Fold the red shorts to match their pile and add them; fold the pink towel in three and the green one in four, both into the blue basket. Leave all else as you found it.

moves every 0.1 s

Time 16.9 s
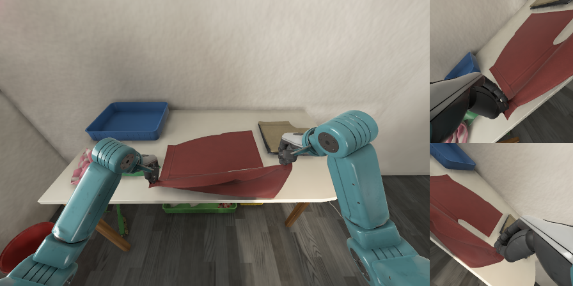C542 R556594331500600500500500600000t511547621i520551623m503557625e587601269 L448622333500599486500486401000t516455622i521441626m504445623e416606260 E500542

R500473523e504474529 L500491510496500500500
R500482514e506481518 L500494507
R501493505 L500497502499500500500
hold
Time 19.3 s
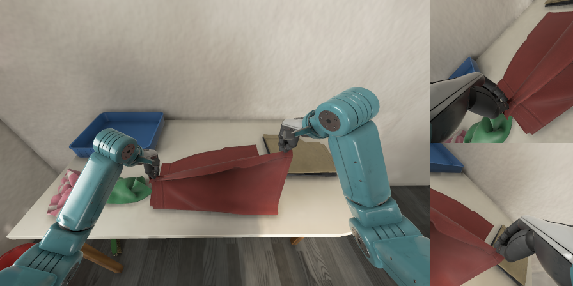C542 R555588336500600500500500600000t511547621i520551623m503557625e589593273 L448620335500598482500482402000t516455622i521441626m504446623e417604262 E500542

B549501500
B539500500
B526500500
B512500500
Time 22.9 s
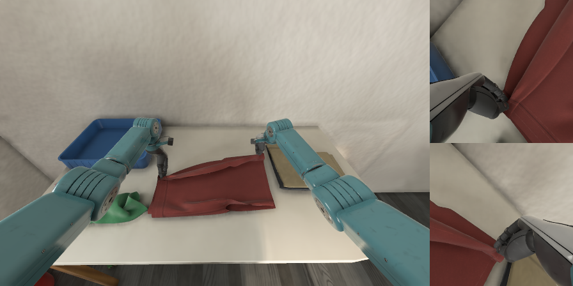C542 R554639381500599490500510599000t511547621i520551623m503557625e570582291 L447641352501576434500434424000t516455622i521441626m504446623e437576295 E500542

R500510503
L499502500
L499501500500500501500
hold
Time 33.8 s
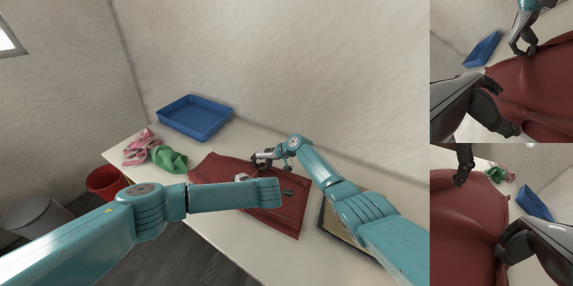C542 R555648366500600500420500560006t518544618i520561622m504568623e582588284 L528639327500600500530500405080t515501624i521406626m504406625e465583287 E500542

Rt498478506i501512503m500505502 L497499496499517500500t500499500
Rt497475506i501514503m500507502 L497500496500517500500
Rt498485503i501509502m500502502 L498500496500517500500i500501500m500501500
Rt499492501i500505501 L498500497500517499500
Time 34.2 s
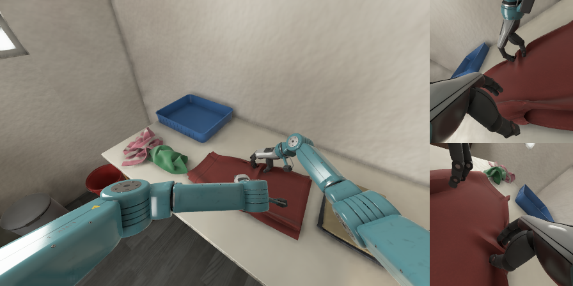C542 R555647366500600501420500560036t515522624i521572625m504573625e582588285 L527638326500600500505500400079t515500624i521406626m504406625e457584290 E500542

Rt500501501i500498501m500496501 L498500497500517499500e481495507
Rt500509499i500497499m500499499 L498500498500517500500
Rt502521495i500490497m500496498 L499504499499515500500
Rt503533489i499481494m500491497 L500511500499511500500
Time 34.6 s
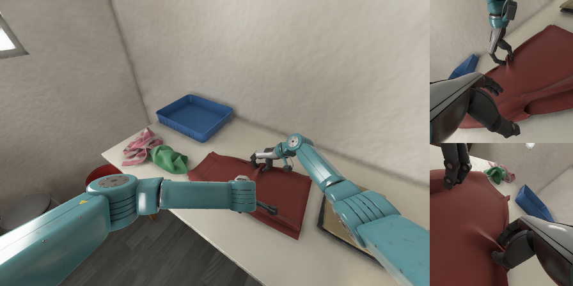C542 R555648366500600500420500560018t516535622i521565623m504570624e582588284 L526639325500600500482500402079t515500624i521407626m504406625e449582292 E500542

Rt504534485i499478493m500489497 L500516500500508500500
Ri499484494m500490497 L500518500500507500500
Rt503520490i500484494m500491498 L500517500500505500500
Ri500483494 L500513500
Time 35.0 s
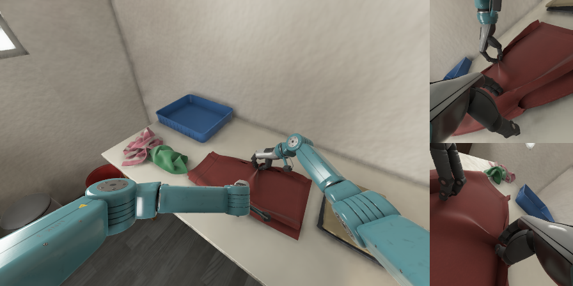C542 R555648366500600500420500560000t517546619i521561623m504563623e582588284 L526646325500600500474500404079t515500624i521407626m504406625e448584291 E500542

Rt503521489i500481493m501492498 L500507500
Rt502522488i498480492m501491497 L500504501
Rt503523487i498479491m500490496 L500503500
Rt503523487
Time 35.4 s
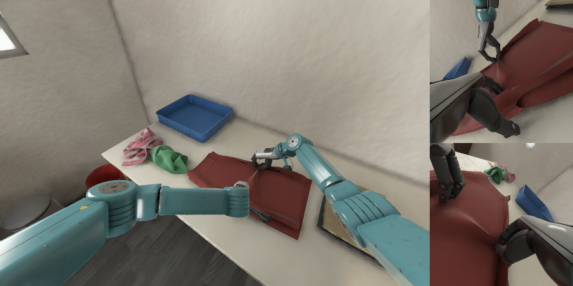C542 R555648366500600500420500560000t516548619i524559624m504561623e582588285 L526648325500600501474501404078t515500624i521407626m504407625e448585290 E500542

Rt503524487i499478491 Li500499500
Rm501490497
Rt503522488i492484493
Rm501490496 Lm499500500
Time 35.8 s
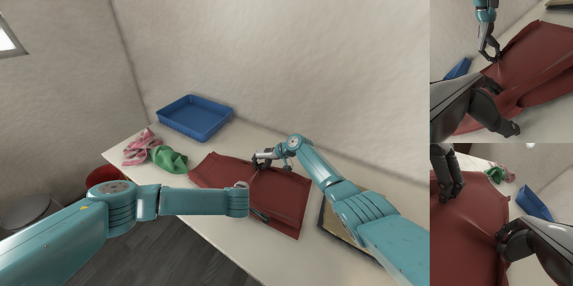C542 R555648366500600500420500560000t516551619i527556623m504560624e582588285 L526648325500600501474501404079t515500624i521406626m504406625e448585290 E500542

Rt503522487i491483492m501489495
Ri494480491
Rt505522487
hold
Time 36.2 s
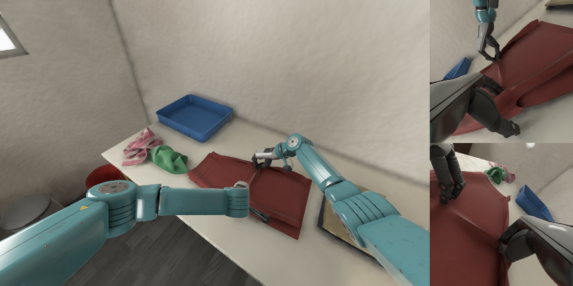C542 R554648366500600500420500560000t511551618i518557624m504560624e582588285 L526648325500600501474501404080t515500624i521405625m504406625e448585290 E500542

Ri501478489m501488495
Li499502500m500501501
Rt508520489i501479490m501488495
Rt505508497i499487495m501491497
Rt504488504i500500499m500499500 Li500502500
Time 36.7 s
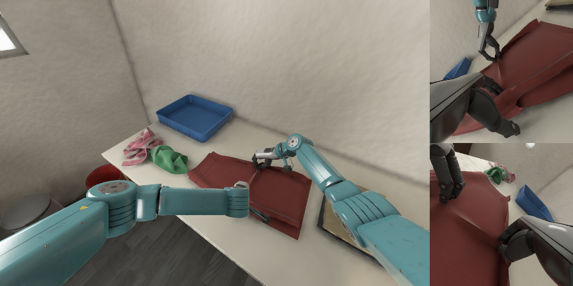C542 R555648366500600501420500560000t511550619i521557625m504561625e582588285 L526648325500600501474501404079t515500624i520406625m504406626e448585290 E500542

Rt504481505i501505501m500502500 Lm500502500
Rt504479506i500505501
Rt502484503i500505501
R500501500t501490502i500504501m501502501
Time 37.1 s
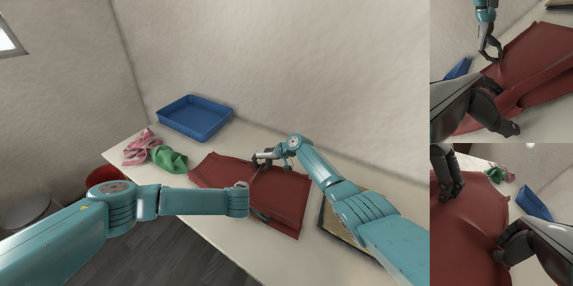C542 R555647366500600501420500560017t516531624i521562625m504562625e582588285 L526648325500600501474501404078t515500624i521407625m504406625e448585290 E500542

Ri500504501 Li501500500
Rt500491501i500507501m501506501
Rt500492500i500508500m500507500
hold
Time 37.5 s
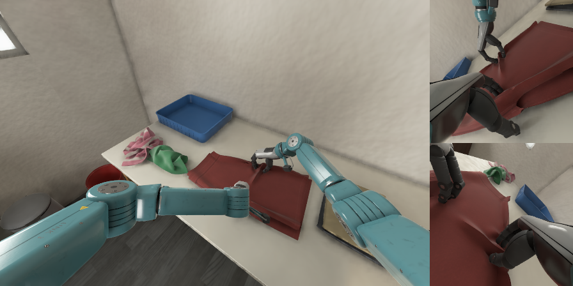C542 R555647366500600500420500560029t516524625i521568625m505567625e582588285 L526648325500600501474501404078t515500624i521407625m504406625e448585290 E500542

Rm499504501
Rt500493500i500507500m500507501 Li500499500m500501500
R500501500
Rt499491500i500509500m500510500
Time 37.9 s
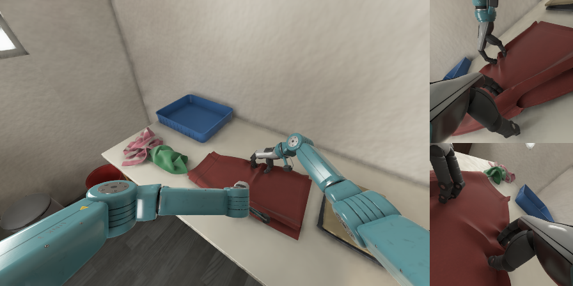C542 R555647366500600500420500560040t516519625i521574625m505572625e582588285 L526648325500600501474501404079t515500624i521407625m504406625e448585290 E500542

Rt499493499i500507500m500509500
Rt499492499i500509500m499511500
Rt500494499i500507499 Lm500502501
R500501500t500492499i500508499m500509499
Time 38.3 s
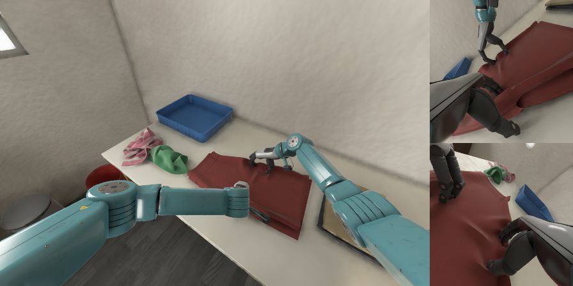C542 R555647366500600500420500560057t515511623i521583625m504582625e582588285 L526648325500600501474501404079t515500624i521407625m504406625e448585290 E500542

Rm500507500
Rt500493500i500507500m500508500
Ri500502500
Rt500493501i500501501m500508500
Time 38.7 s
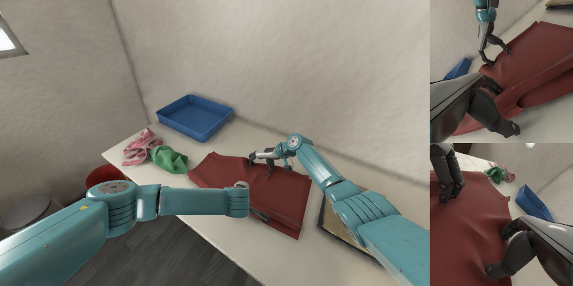C542 R555647366500600500420500560069t515505623i521588624m504590624e582588284 L526648325500600501474501404079t515500624i521407625m504406626e448585290 E500542

Ri500499501m500505500
Rt500492500i500503501m500507500
Lm500502500
Rt500491499i500507500m500506500
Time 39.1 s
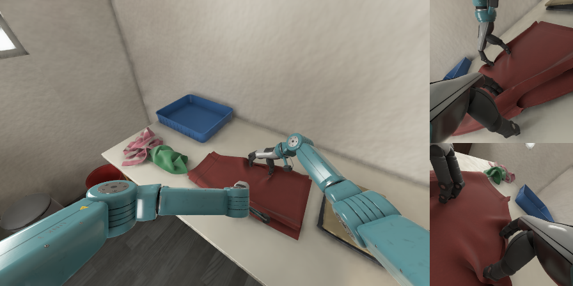C542 R555647366500600500420500560079t515500624i521590626m504596624e582588285 L526648325500600501474501404079t515500624i521407625m504406625e448585290 E500542

Ri500507499m501504500
R500499500500502500500i500507499
R500496500500504500500t500504501i499500500m500499501
R500492501500505500500t500513502i500493501m500495501
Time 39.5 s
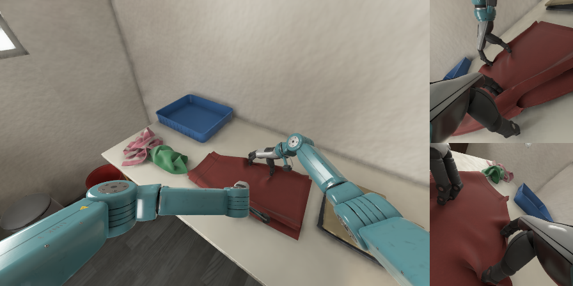C542 R555646366500600500422500563085t515497624i521594625m504599625e583589284 L526648325500600501474501404079t515500624i521407625m504406625e448585290 E500542

R501487502500506500500t501521502i500487501m500492501
R501485502500507500500t501524500i500486500m500491500
R502487502500507500500t500494499i500505499m500499500
R501491502500508501500
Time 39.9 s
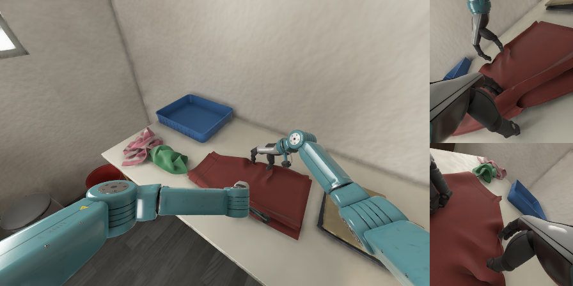C542 R555641367500600500429500571064t515510625i521587626m504592625e585590282 L526648325500600501474501404079t515500624i521407625m504406625e448585290 E500542

R501495502500512501500i500510500 Lm500502500
R501497502500515500500t500495500i500502500m500499500
R502498503500517500500t500497500i500502500m500501500
R502499503500517500500t500498500m500502500 Li501499501
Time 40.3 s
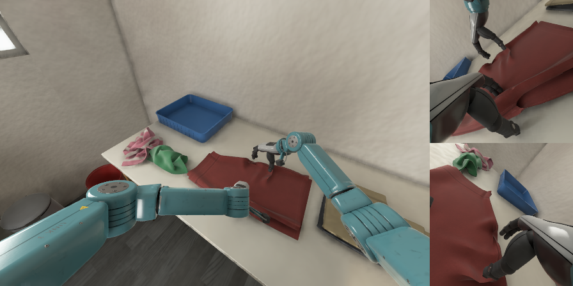C542 R556639368500600500447500585079t515500625i521593625m504593626e586592279 L526648325500600501474501404079t515500624i521407625m504406625e448585290 E500542

R501499503500517500500i500502500
R501499503500517500500t500498500
R502499503500517500500t500499500i500501500
R502500503500517500500t500499500i500501500m500501500 Li500499499
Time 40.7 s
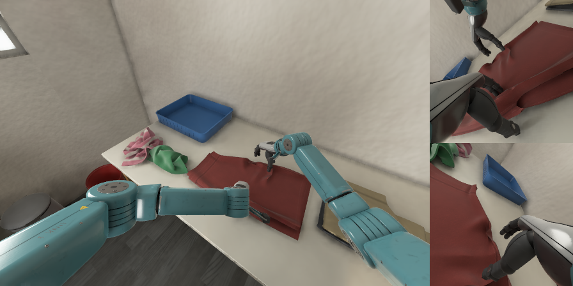C542 R557639369500600500469500595082t515498625i521595625m504595625e585594278 L526648325500600501474501404079t515500624i521407626m504406625e448585290 E500542

R501500503500517500500
R501500504500517499500t500499500i500501500m500501500
R502500504500517499500m500501500
R502500504500516500500t500499500i500501500m500501500
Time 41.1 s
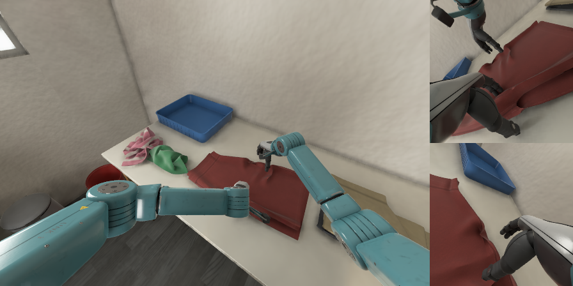C542 R557639371500600500494500600084t515497625i521596625m504596626e581596277 L526648325500600501474501404079t515500624i521406625m504406625e448585290 E500542

R503500504500516500500m500501500
R502500504500514500500
hold
hold
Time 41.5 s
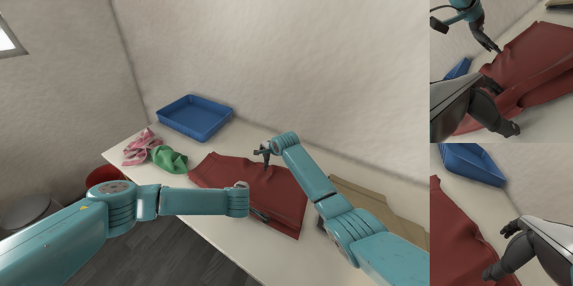C542 R558639372500600500509500600085t515497625i521597625m504596626e578596278 L526648325500600501474501404079t515500624i521406625m504406625e448585290 E500542

R500500500
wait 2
R498507501499502500500 L500502500500500500500i499500500
R497514502498504500500
R496516501498505500500 L499502499501500499500
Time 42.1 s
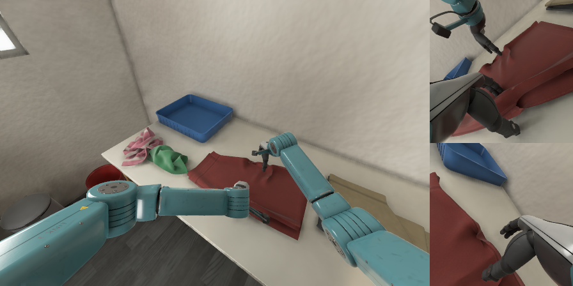C542 R557642372500600499512501599085t515497625i521597625m504597626e576596279 L526648325500600502474502404079t515500624i521406625m504407625e448585290 E500542

R497514501498504500500 L499502499502500499500
R498512501499503500500 Lm499501501
R500510501 Li501500500
R500508500
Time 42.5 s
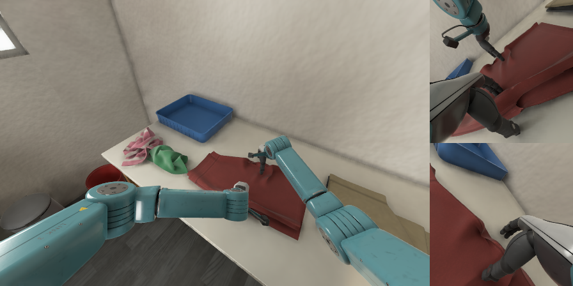C542 R557647372499600497516503599085t515497625i521597625m504597626e573596280 L526648325501600504473504404079t515500624i521406625m504407626e447586290 E500542

R500506500 Lm500501500
hold
R500502500
hold
Rm500501500 Li500501500
Lm500501500
R500502499m499500500 Lt500498500i500501500
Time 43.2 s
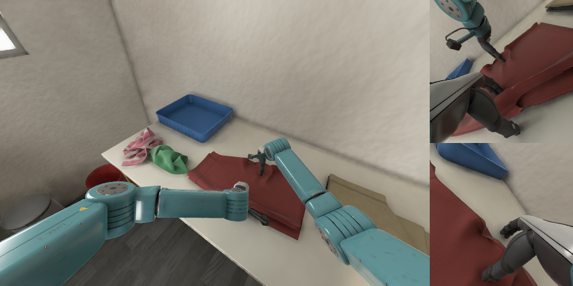C542 R557648373499600497516503599085t515497624i521597625m504596625e573596280 L526648325501600504473504404078t515500624i521407625m504407625e447586290 E500542

R500502497t500507501i500496501m500498500 L500502502t500491501i500506501m500503500
R500502495t501517501i500489501m500494500 L501502504t500496500i500505500m500504500
R499502494t501530500i499481501m500489500 L501501504t500491500i500506500
R499502495t502530498i499481500m500489500 L501501504t501481499i499513500m500506500
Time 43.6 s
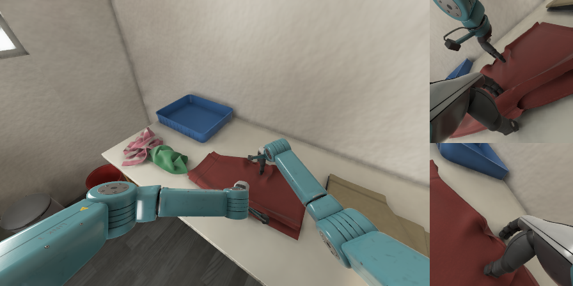C542 R556648371499600497516503599065t515508626i521586627m504591625e574597279 L527648326501600504473504404068t515494625i521411626m504410625e448586290 E500542

R500502496t502533494i499480498m500487499 L501502504t502468495i499522498m500512499
R501503497t500491499i501507499m500499500 L501502505i499520498m500513499
R501503497t499480499i501513499m500503500 L501502504i500516497m500514498
R500502496t499481501i501507500m500498501 L501501502t500496499i500508498m500509499
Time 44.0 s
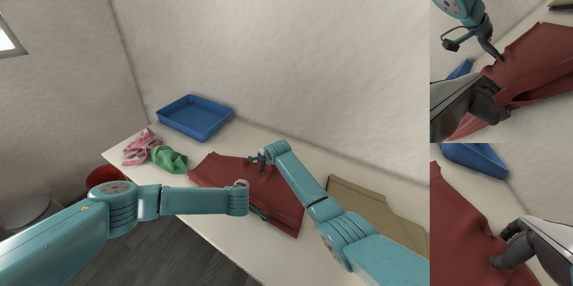C542 R556648369499600497516503599051t515517624i521581626m504584625e574598277 L527648328501600504474504404022t517464620i520431624m504423624e449585290 E500542

R500502495t499485499i500502499m500499500 L501501502t499508502i501498500m500501500
R500502495t500498500m501500500 L501501503t498517504i501491502m500497502
R500502496t501507500i500497500m500500499 L501501503t498520503i501488502m500494501
R500501496t501518499i500491500m500496499 L501501504t499513502i500491502m500498502
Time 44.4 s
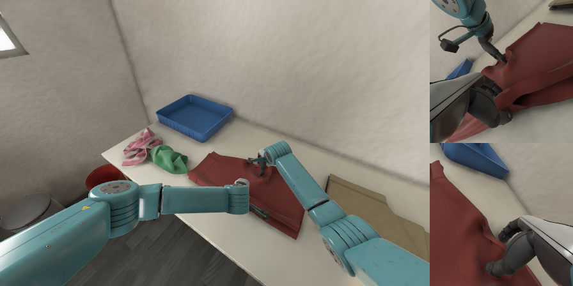C542 R556648368499600497516503599058t515510624i521582625m504583625e575600276 L527648329501600504473504404037t515478624i521428624m504424625e449585290 E500542

R500501496t502529495i500483498m500491498 Lt500505500i500493501m500499501
R500502497t502528494i499483497m500490499 L500501504t500498500i500497501m500503501
R500502498t500494501i500503500m500499501 L500502504t500494500i500500501m500500501
R500501498t499490504i500504502 L500502504t501486498i500507499m500502499
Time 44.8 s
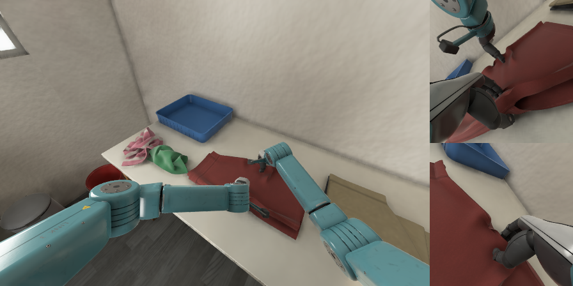C542 R556648366499600497516503599021t516535621i520567623m504574624e575600274 L528648330501600504473504404040t515481624i521426625m504426625e450585290 E500542

R500500498t500500501i500497500m500499500 L500502503t502476494i500514497m500506498
R500502497t501516496i500486498m500493499 L500502503t503467488i499522494m500511497
R499502497t502520494i500485496m500491498 L501501502t503473490m500510498
R499501498t502519493i500487496m500492498 L501501502t502482493i500514495m500509498
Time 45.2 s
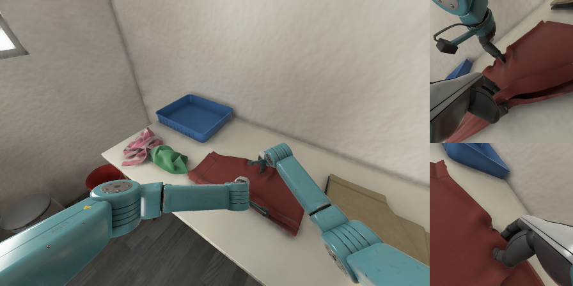C542 R555648365499600497516503599010t517540620i521560623m504570624e576601273 L528648331501600503474504404004t517456618i520440623m504435623e450585290 E500542

R500501498t500510497i500492498m500494499 Lt501488496i500512496m500505499
Rt500508497i500492498m500496500 L500501502t501490497i500512497m500504500
R500501499t500508498m500497500 L500501502t500493498i499510498e501496502
Rt500505499i499493498m500498500 L500501502t500496499i500508498m500503500
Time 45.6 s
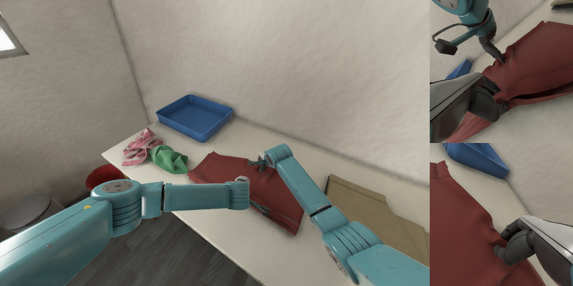C542 R555648365499600497516503599004t517543620i521559623m504564623e576601273 L528648332501600504473504404003t517456620i521440624m504437623e451584291 E500542

R500501499t499501501i499496500m500500501 Lt499499501i500505499m500502501
Rt499498501i500497500 Lt499502502i500503500m500500501
Rt499496502i500498500m500501501 Lt499503502i500501500
hold
Rt499496502i500499500m500501501 L500502500t499504501i500499500
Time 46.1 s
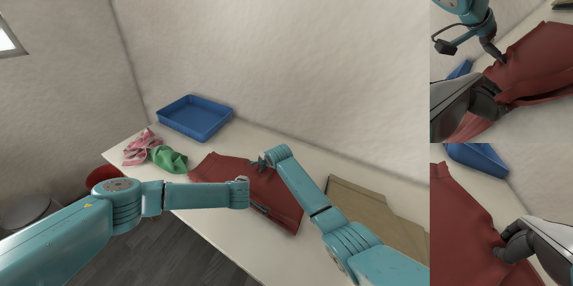C542 R555648364499600497516503599007t516541622i521559624m504564624e576602273 L528648332501600504474504404006t516461623i521441624m504438624e451584291 E500542

R500501499t500501500i500496499m500499500 Lt499506502i500499501m500502501
Rt501509496i500491497m500496499 L500502501t500499500m500500501
R500502499t501514494i500489496m500495498 Lt501491498i500504499m500501500
Rt501512496m500496499 L500502500t502485495i500507497m500503498
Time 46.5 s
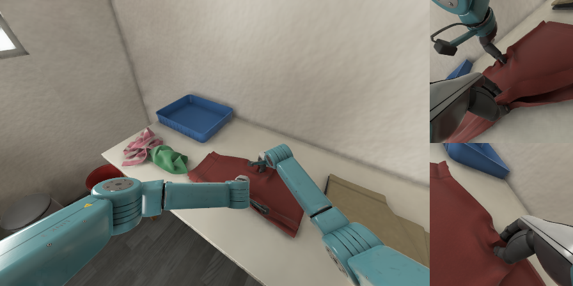C542 R555648364499600497516503599002t516542622i521557624m504561623e576602273 L528648332501600504474504404005t516460623i521443624m504440624e451584291 E500542

Rt501514495i499489496m500497499
Rt503524488i498481492m500493498 Lt502481492i499511496m500506498
Rt503527485i498478490m500491497 Lt503477490i499514495m500506498
Rt504528484i500477489 Lt504469483i499520491m500509496
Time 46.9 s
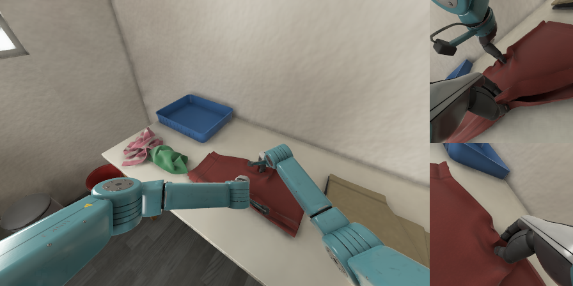C542 R555648364499600497516503599000t516543622i520557624m504560624e576602273 L528648332501600504474504404002t516459623i521443624m504442623e451584291 E500542

Rt505529483i501476489m501491496 Lt504468482i499521490m500509496
Lt505467482i500522490m501509496
Rt504530483m501490496
Ri499475488 Lt505467481m501509496
Li499523489m500510496
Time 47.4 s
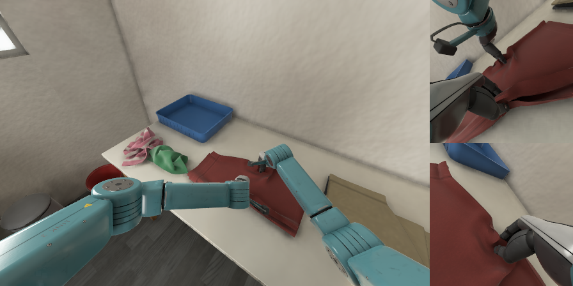C542 R555648364499600497516503599000t516543622i521557625m504559624e576602273 L528648332501600504474504404001t516459623i521443624m505443624e451584291 E500542

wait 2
Lt504466481
R500500500 L500500500
R500496500 L500496499
R500491501 L500491499m500510495
R501488501 L500488499
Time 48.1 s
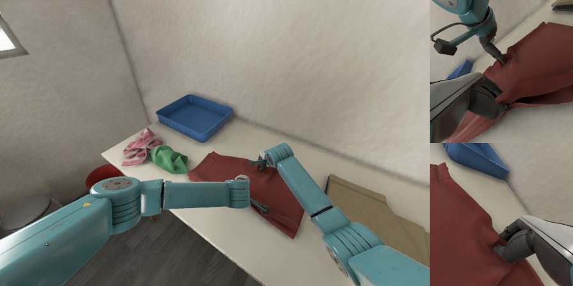C542 R555646364499600497516503599000t516543622i522557625m504559624e576601273 L528646332501600503474504404001t516459623i521443624m505443624e450583291 E500542

R501486502 L499486499
R501485501 L499485499
R500483501 L499483499
R500481501 L500482499
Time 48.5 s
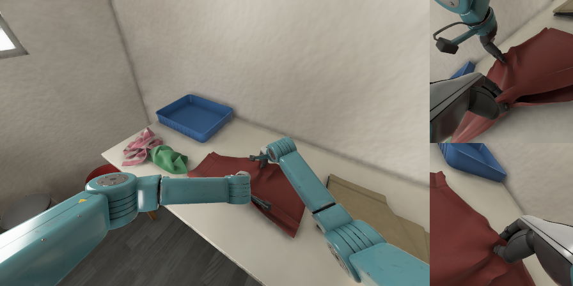C542 R556640364499600497516503599000t516543622i522557625m504559624e577600274 L528640331501600504474504404001t516459623i521443624m505443624e449581293 E500542

R500480501e506494506 L500480499
R501478501e506494506 L500478500
R501482500 L500482500
R500490500 L500490500
